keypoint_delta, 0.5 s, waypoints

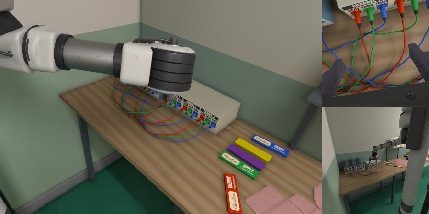R 31 501 806, 25 93 26, 71 0 -71, 98. Base. Camera 631, 4 58 82, 100 -6 0

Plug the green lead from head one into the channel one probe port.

R489490489493500511511500493 B500500500
